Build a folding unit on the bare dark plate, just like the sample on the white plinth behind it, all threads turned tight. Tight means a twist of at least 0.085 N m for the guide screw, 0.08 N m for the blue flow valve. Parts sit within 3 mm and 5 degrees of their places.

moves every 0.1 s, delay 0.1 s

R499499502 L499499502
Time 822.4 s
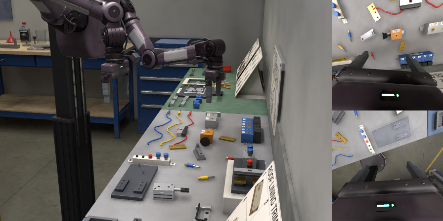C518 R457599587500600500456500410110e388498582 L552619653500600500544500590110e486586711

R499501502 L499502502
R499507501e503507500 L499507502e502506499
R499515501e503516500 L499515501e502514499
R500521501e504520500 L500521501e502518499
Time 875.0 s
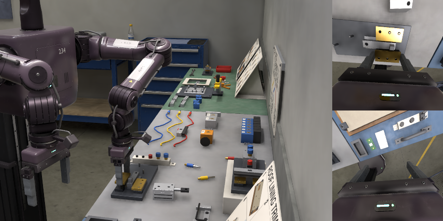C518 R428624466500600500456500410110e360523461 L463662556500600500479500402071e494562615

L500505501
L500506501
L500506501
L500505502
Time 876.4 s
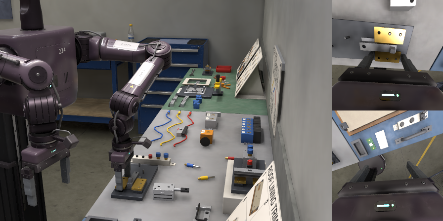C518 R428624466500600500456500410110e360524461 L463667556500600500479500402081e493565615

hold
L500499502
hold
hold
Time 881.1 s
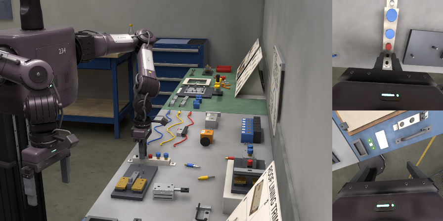C518 R428624466500600500456500410110e360524461 L477668613499600500479500402021e476561677

hold
hold
hold
hold
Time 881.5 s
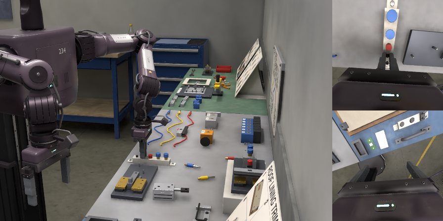C518 R428624466500600500456500410110e360524461 L478668613499600500479500402008e476561677

hold
hold
L499495500
L499489500
L499483501
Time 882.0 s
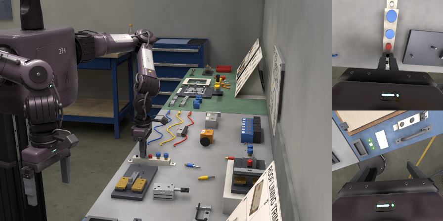C518 R428624466500600500456500410110e360524461 L478665613500600500478500402008e475560678

L498479500500499500500
L498470497500496500500
L497464491500490500500
L493473480501478500500
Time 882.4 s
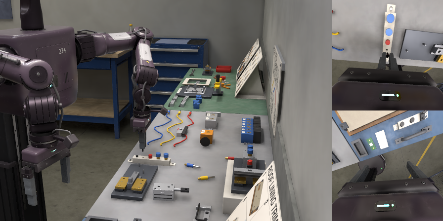C518 R428624466500600500456500410110e360524461 L477653611500600499486499401008e473558680

L490487470501467500500
L490496465500462500500
L490499464500461500500
L489500465500461500500e524499457
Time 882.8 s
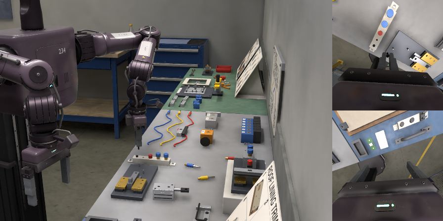C518 R428624466500600500456500410110e360524461 L473650597500600501539500408008e485556664

L488500465499461500500e520493455
L489499465499460500500e516493454
L489499466500460500500e513494453
L489499465500461500500e510494453
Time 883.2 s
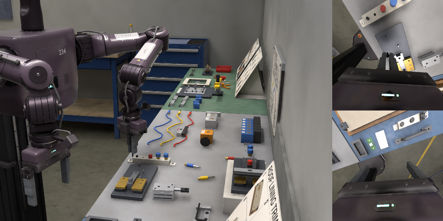C518 R428624466500600500456500410110e360524461 L468650581500600500584500446008e493554644

L489500466500461500500e507500458
L490502468499463500500e503504461
L491506470499466500500e501498462
L493515479499475500500e500504471
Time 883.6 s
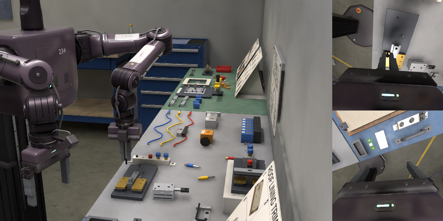C518 R428624466500600500456500410110e360523461 L464651566500600500600500499008e494553626

L496521489500485500500e500511482
L498518496500492500500
L499511500
L499505501
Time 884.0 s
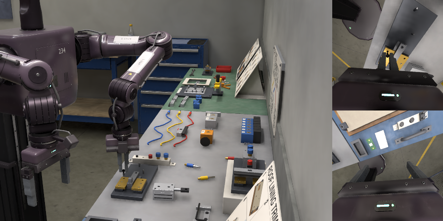C518 R428624466500600500456500410110e360523461 L463659563500600501599500513008e494557620

hold
hold
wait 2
L500500502
L500500503
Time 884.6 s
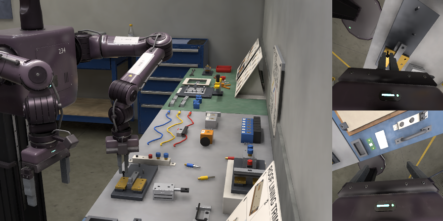C518 R428624466500600500456500410110e360523461 L463659563500600501599500513008e494557620

hold
L499499502
hold
hold
hold
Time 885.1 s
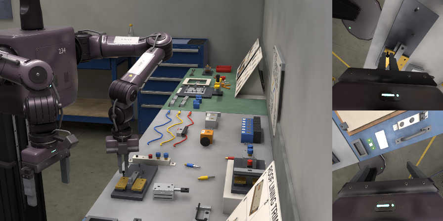C518 R428624466500600500456500410110e360523461 L463659563500600501599500513008e494557621

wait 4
L500500501
L500501500
L499502501
L499503501
L499505501499500500500
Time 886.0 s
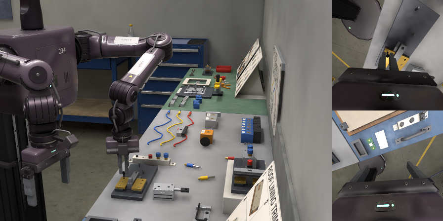C518 R428624466500600500456500410110e360523461 L463660563500600501599500513008e494558620

L500507502
L500507502
L500506501
L499504500
